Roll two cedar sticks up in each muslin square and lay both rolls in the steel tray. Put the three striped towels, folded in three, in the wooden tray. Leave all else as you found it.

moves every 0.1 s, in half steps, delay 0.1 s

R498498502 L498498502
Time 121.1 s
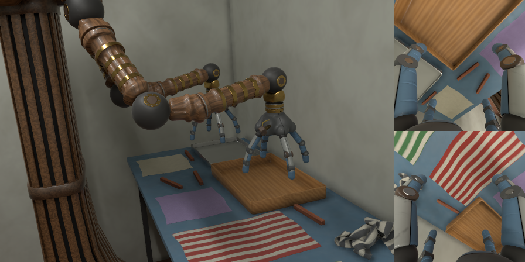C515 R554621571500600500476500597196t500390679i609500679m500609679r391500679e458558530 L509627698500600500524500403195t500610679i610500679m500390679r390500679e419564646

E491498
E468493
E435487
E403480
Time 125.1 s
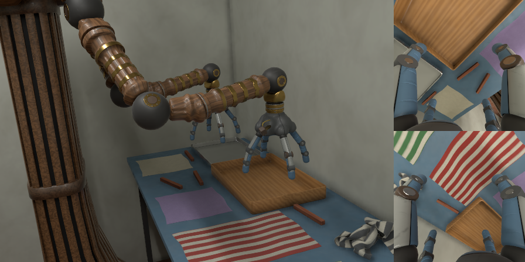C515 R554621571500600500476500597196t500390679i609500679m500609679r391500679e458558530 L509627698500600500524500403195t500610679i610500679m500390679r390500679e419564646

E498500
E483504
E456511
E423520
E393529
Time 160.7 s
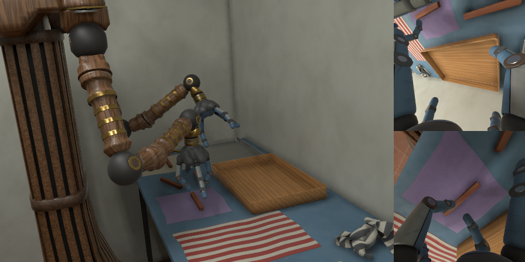C515 R483663633500600500597500524034t500473679i646500657m500527679r354500658e432605544 L513626695537581454448559561184t500602679i644500659m500398679r354500658e395620725

L495458495494532484500e515492539
L494460492499530487500e520488546
L493468488504524493500e524486551
L493480486509518498500e526484554
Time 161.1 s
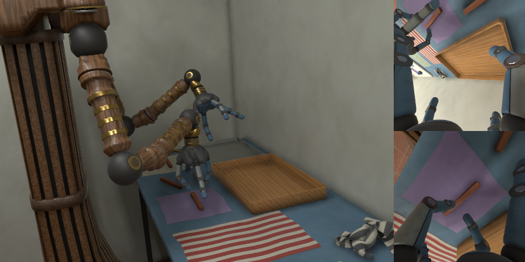C515 R483663633500600500597500524034t500473679i646500657m500527679r354500658e432605544 L512617693533577446468563571184t500602679i644500659m500398679r354500658e399617734

L493492486512512501500e526482552
L491498487514510503500e525480549
L488502491514510503500e523480549
L485504494514508503500e521480548
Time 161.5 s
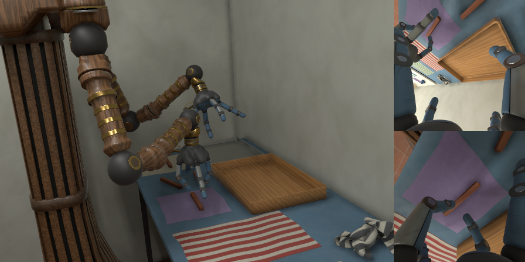C515 R483663633500600500597500524034t500473679i646500657m500527679r354500658e432605544 L510617690528583452474555579184t500602679i644500659m500398679r354500658e404613744

L484508498513506505500e519480548
L481512501513506505500e519478546
L481514503515506506500e516478543
L478516505515506506500e515476541
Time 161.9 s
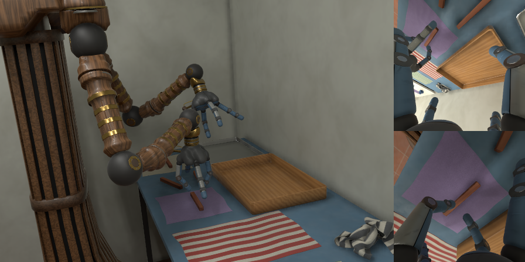C515 R483663633500600500597500524034t500473679i646500657m500527679r354500658e432606544 L506620690522589460476544586184t500602679i644500659m500398679r354500658e407609754

L478518507513506505500e513476540
L477520511513506505500e513478540
L476520513513504507500e513476538
L474520514513504507500e512476536
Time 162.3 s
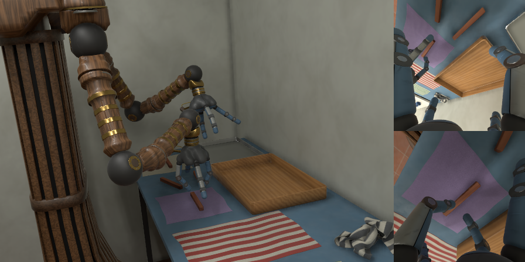C515 R483663633500600500597500524034t500473679i646500657m500527679r354500658e432605544 L501625693517594469477534591184t500602679i644500659m500398679r354500658e409604763

L473522516513504507500e508478533
L475522517513504507500e509478531
L475520517513504507500e509478529
L475520518513502505500e507480529
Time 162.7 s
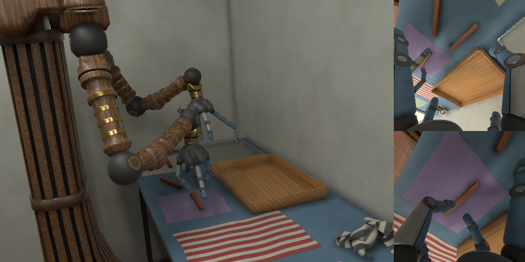C515 R483663633500600500597500524034t500473679i646500657m500527679r354500658e432605544 L496630697511597478479524595184t500602679i644500659m500398679r354500658e410600770

L477520519511502505500e505480528
L477518519511502507500e504482524
L477518519511502507500e505482522
L477518519509502506500e503482521
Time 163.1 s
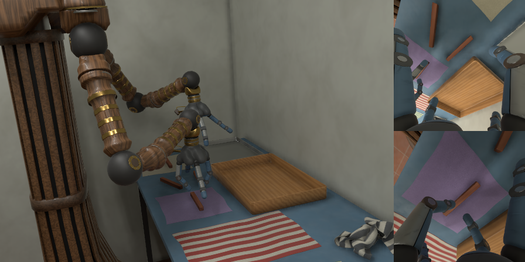C515 R483663634500600500597500524034t500473679i646500657m500527679r354500658e432605544 L491635701507599487479514597184t500602679i644500659m500398679r354500658e410596775

L477516519509500504500e501484521
L479514518509500504500e504486517
L480512516507500506500e504488516
L482512514507502506500e502488515
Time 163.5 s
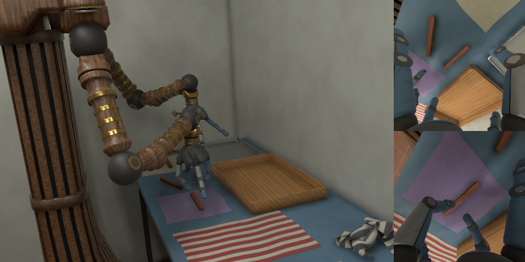C515 R483663633500600500597500524034t500473679i646500657m500527679r354500658e432605544 L486639706503600494479507597184t500602679i644500659m500398679r354500658e410593780

L484510515507502504500e503488513
L484510515505500503500e501490513
L485508513505500503500e500492510
L487506511e502492509
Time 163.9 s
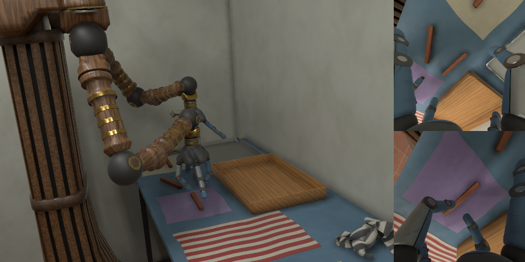C515 R483663634500600500597500524034t500473679i646500657m500527679r354500658e432605544 L483641709501600498479503598184t500602679i644500659m500398679r354500658e409591782

L490504508504500501500e502492507
L492504506e503496503
L493502504501500502500e503496503
hold
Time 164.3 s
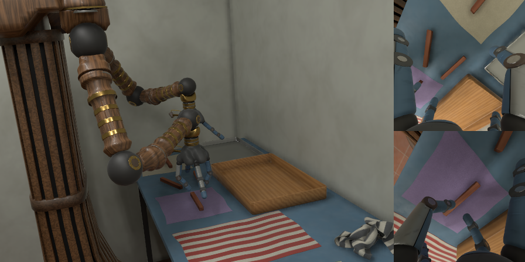C515 R483663634500600500597500524034t500473679i646500657m500527679r354500658e432606544 L481642711500600499479501598184t500602679i644500659m500398679r354500658e409590784

L498500500
L498500500
hold
hold
L500510494e515486508
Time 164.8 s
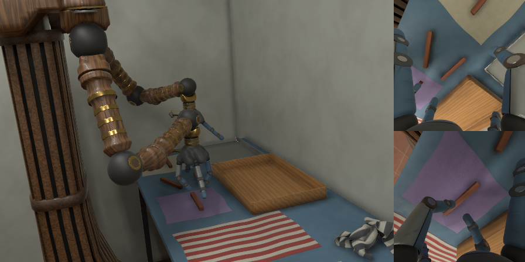C515 R483663634500600500597500524034t500473679i646500657m500527679r354500658e432605544 L481642711500600500479500598184t500602679i644500659m500398679r354500658e409590784

L502522484e528476513
L506534477e525490498
L507542471500502500500
L508546469
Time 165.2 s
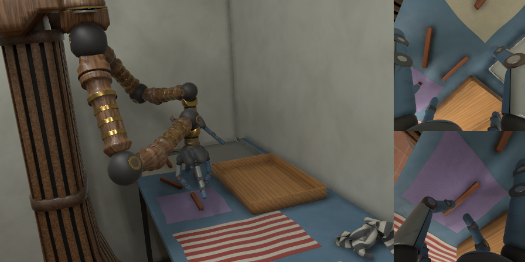C515 R483663634500600500597500524034t500473679i646500657m500527679r354500658e432606544 L483650706499600500480500598184t500602679i644500659m500398679r354500658e414588783

L508548467
L505550472
L503552480500502498500
L501554488
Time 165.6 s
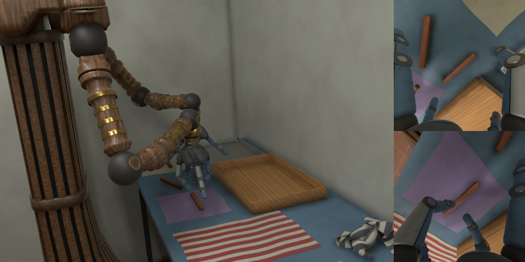C515 R483663633500600500597500524034t500473679i646500657m500527679r354500658e432606544 L484662700499600500481499598184t500602679i644500659m500398679r354500658e416592778

L501554496
L498544500
L498530500
L498514500
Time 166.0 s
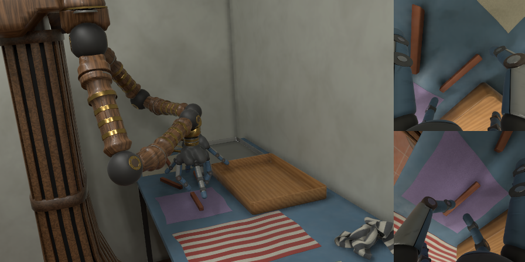C515 R483663633500600500597500524034t500473679i646500657m500527679r354500658e432606544 L485672699499600500481499598184t500602679i644500659m500398679r354500658e415594776

hold
hold
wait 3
L499498498
hold
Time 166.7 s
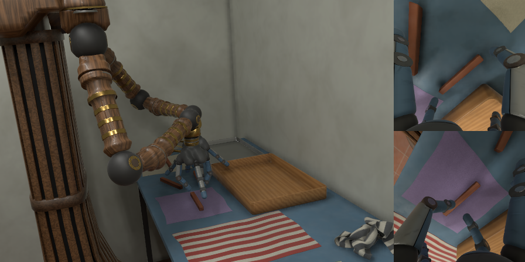C515 R483663633500600500597500524034t500473679i646500657m500527679r354500658e432606544 L485672699500600500481500598184t500602679i644500659m500398679r354500658e415594776

hold
hold
L498506501
L498512501
L498514500
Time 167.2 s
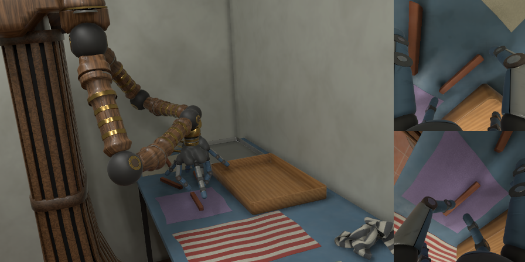C515 R483663633500600500597500524034t500473679i646500657m500527679r354500658e432606544 L485674699500600500481500598184t500602679i644500659m500398679r354500658e415594775

L498514500
L498514500
L498512501
L500508502
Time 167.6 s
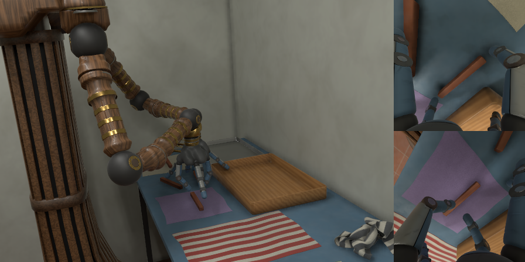C515 R483663633500600500597500524034t500473679i646500657m500527679r354500658e432606544 L485677699500600500481500598184t500602679i644500659m500398679r354500658e414595775

hold
L498498500
hold
hold
L500500500
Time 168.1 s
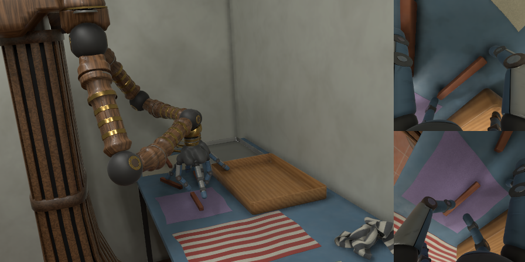C515 R483663633500600500597500524034t500473679i646500657m500527679r354500658e432606544 L485678699500600500481500598184t500602679i644500659m500398679r354500658e414595774

L502500500
hold
hold
hold
Lt500490503m500507502r498500498
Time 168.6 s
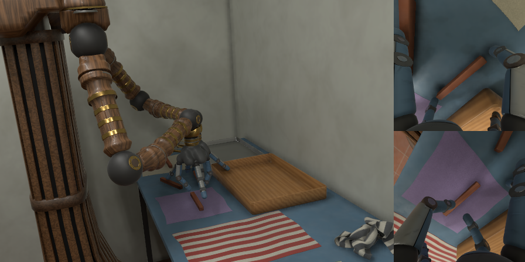C515 R483663633500600500597500524034t500473679i646500657m500527679r354500658e432606544 L485678699500600500481500598184t500602679i644500659m500398679r354500658e415595774

hold
Lt500490503m500507502r498500498
Lt500494501m500507501
Lt500494501m500507501
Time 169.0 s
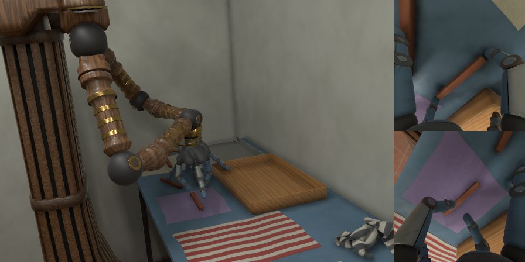C515 R483663633500600500597500524034t500473679i646500657m500527679r354500658e432605544 L485677699500600500481500598168t500592682i644500659m500404681r354500657e414595774

Lt500495501
Lt500494500
Lt500495500m500504501
hold
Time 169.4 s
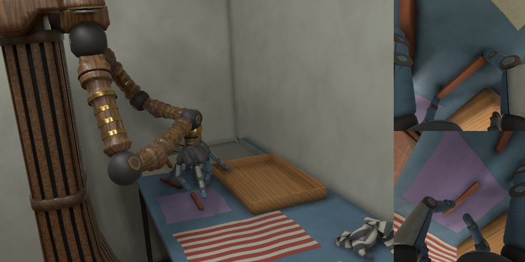C515 R483663633500600500597500524034t500473679i646500657m500527679r354500658e432606544 L485677699500600500481500598160t500586682i644500659m500407681r354500657e415595774

Lt500497500
L498502501500498500500
hold
L498500500
L498494500
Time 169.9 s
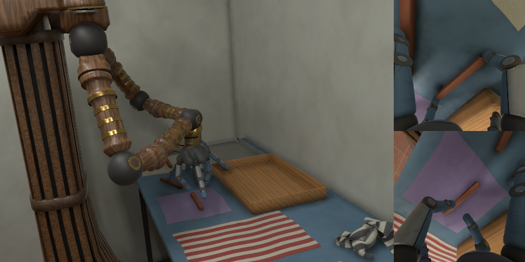C515 R483663633500600500597500524034t500473679i646500657m500527679r354500658e432606544 L485677699500600500480500598158t500585682i644500659m500407681r354500657e414595774

L498486500
L498474501t500498500m500503501
L498468501m500504501
L498464500
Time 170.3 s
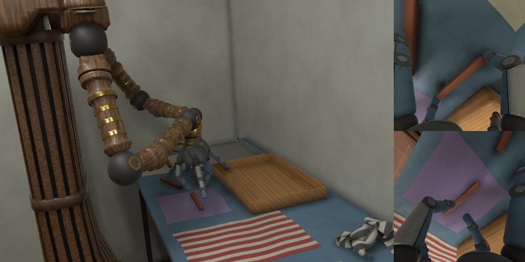C515 R483663633500600500597500524034t500473679i646500657m500527679r354500658e432606544 L485673699500600500480500598157t500585682i644500659m500408682r354500657e415594776

L498464500
L498466500
L500468500
L498472500
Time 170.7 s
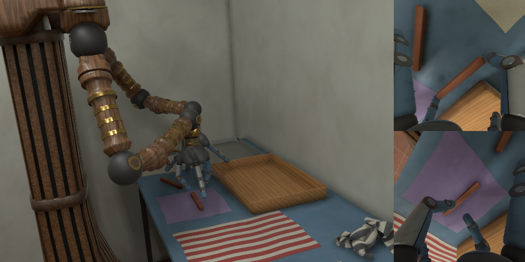C515 R483663633500600500597500524034t500473679i646500657m500527679r354500658e432606544 L485666699500600500480500598157t500585682i644500659m500408682r354500657e416593777

L498480500
L498490500
hold
hold
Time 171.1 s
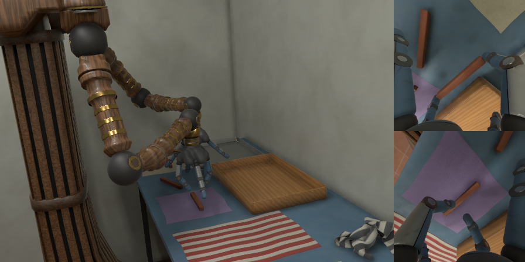C515 R483663633500600500597500524034t500473679i646500657m500527679r354500658e432606544 L485662699500600500480500598157t500585682i644500659m500408682r354500657e416592777

R498496500500496500500t500497500m500503500 L494498509
R498494500500494500500t500492500m500508500 L487496519
R498492501500490500500t500487500m500514500 L482494533
R498490501500486498500t500484500m500517500 L476492539
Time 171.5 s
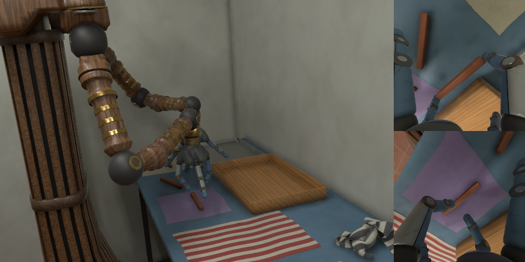C515 R483662634500600500596500528049t500465679i646500657m500534679r354500658e433605543 L483662703500600500480500598157t500585682i644500659m500408682r354500657e413591780

R498488500500486498500t500483500m500518500 L475492543
R498488500500486500500t500483500m500518500 L475492543
R498490500500488500500t500483500m500518500 L477492542
R498490501500488500500t500483500m500518500 L477492542
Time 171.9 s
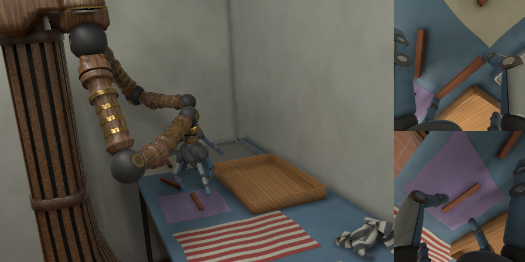C515 R483659634501600500592500538094t500443679i646500657m500556679r354500658e436603542 L478660713500600500480500598157t500585682i644500659m500408682r354500657e405588787

R498490501500486500500t500483500m500518500 L477492544
R498490501500486500500t500483500m500518500 L475492543
R496490501500486500500t500483500m500518500 L473492541
R496490501500486500500t500483500m500518500 L475492541
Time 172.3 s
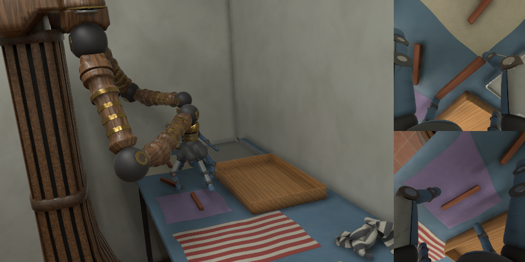C515 R482658634500600500588500547133t500423679i646500657m500576679r354500658e439601541 L473659721500600500480500598157t500585682i644500659m500408682r354500657e397584794

R497492503500486500500t500485500m500518500 L473496541
R497492503500486500500t500483500m500518500e509498504 L474496539
R495492505500484500500 L478498532
R491492510500482500500t500492499m500507499 L482498522
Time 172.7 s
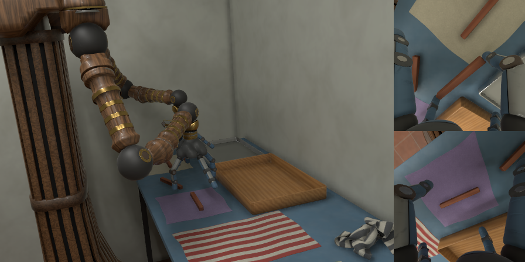C515 R482656635500600500582500557178t500401679i646500657m500599680r354500658e441600541 L468658730500600500480500598157t500585682i644500659m500408682r354500657e389580799

R488494514500480500500 L483498518
R488496516500480500500t500499500 L483500518
R487498517500480500500t500501500 L481500518
R487498517500480500500 L481500520500498500500
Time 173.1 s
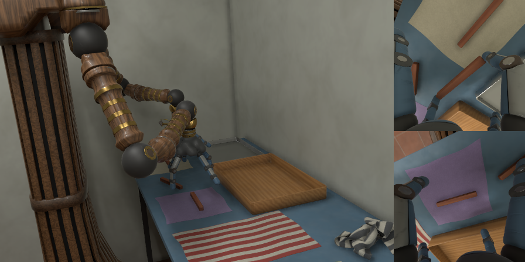C515 R480655639500600499571500570187t500397679i646500657m500603679r354500658e446599542 L464658736500600500480500598157t500585682i644500659m500408682r354500657e384578801

R487498517500480500500 L481502518
R487498517502480500500 L481502518
R488498516502480500500 L481500518
R488496516500480500500 L481500518
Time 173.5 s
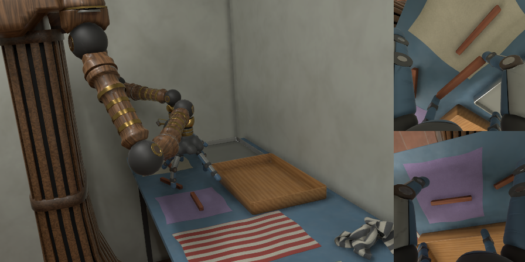C515 R477655643500600500560500580186t500398679i646500657m500603679r354500658e450598543 L460659740500600500479500598157t500585682i644500659m500408682r354500657e378576804

R488496516500480500500 L482502516500498500500
R488498516500480500500 L482502516
R487498517500480500500 L481502518
R487498517500480500500 L481500518
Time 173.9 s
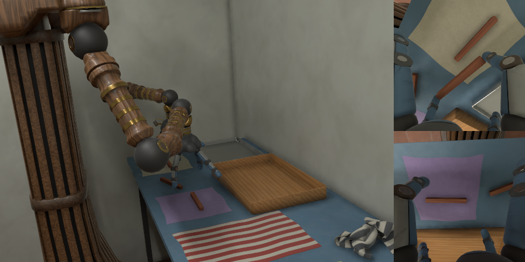C515 R475654647500600499547500588186t500398679i646500657m500603679r354500658e455596546 L457659744500600500478500598157t500585682i644500659m500408682r354500657e373573805

R488498516500480500500 L481500518
R488498516502480500500 L481502518
R490498516502480500500 L481502518500498500500
R490496516500480500500 L482500516
